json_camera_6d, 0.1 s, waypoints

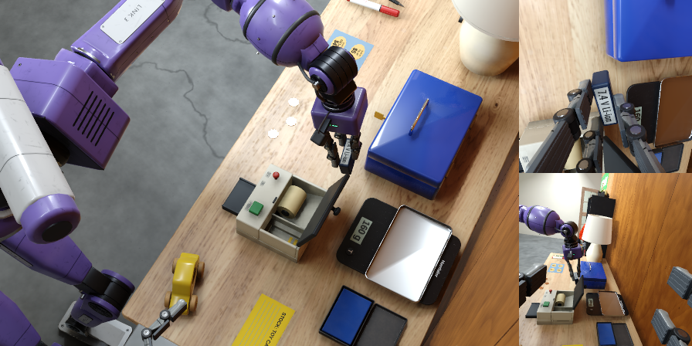R -53 226 1081, 63 -64 45, 77 57 -28, 128. L 179 -49 1572, 19 54 82, 93 17 -33, 21. Camera 1470, 1 -50 -87
{"right": {"position": [-0.053, 0.226, 1.081], "rotation": [0.080, -0.518, -0.852, 0.772, 0.573, -0.275], "gripper": 0.128}, "left": {"position": [0.179, -0.049, 1.572], "rotation": [0.322, -0.823, 0.467, 0.927, 0.174, -0.332], "gripper": 0.021}}

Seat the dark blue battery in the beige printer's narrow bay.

{"right": {"position": [-0.053, 0.227, 1.081], "rotation": [0.081, -0.518, -0.851, 0.772, 0.573, -0.275], "gripper": 0.128}, "left": {"position": [0.169, -0.058, 1.564], "rotation": [0.232, -0.852, 0.470, 0.939, 0.070, -0.338], "gripper": 0.000}}
